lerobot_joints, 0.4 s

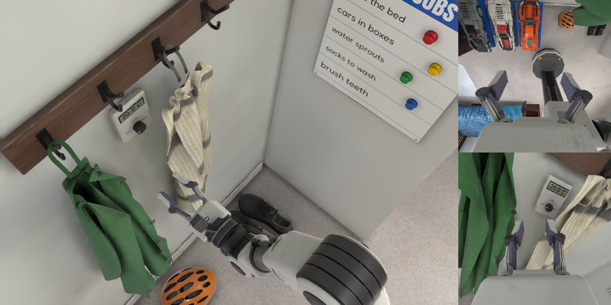R joints 154 -1 132 1 68 -24, 628 -244 1221, 100 0 0, 0 -90 43, 42. L joints 156 0 79 0 -78 0, 563 248 1251, 0 0 -100, 0 -100 0, 96. Torso joints 663. Camera 300 -47 2113, 29 -34 -89, -75 -66 1
{"right_j1.pos": 154.4, "right_j2.pos": -1.2, "right_j3.pos": 132.0, "right_j4.pos": 0.5, "right_j5.pos": 67.8, "right_j6.pos": -24.4, "right_grip.pos": 44, "left_j1.pos": 156.5, "left_j2.pos": 0.0, "left_j3.pos": 78.5, "left_j4.pos": 0.0, "left_j5.pos": -77.9, "left_j6.pos": 0.0, "left_grip.pos": 100, "t1.pos": 662.6}

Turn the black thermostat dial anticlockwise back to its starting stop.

{"right_j1.pos": 154.9, "right_j2.pos": -1.2, "right_j3.pos": 133.1, "right_j4.pos": 0.4, "right_j5.pos": 68.5, "right_j6.pos": -24.4, "right_grip.pos": 44, "left_j1.pos": 156.5, "left_j2.pos": 0.0, "left_j3.pos": 78.6, "left_j4.pos": 0.0, "left_j5.pos": -77.9, "left_j6.pos": 0.0, "left_grip.pos": 100, "t1.pos": 662.6}
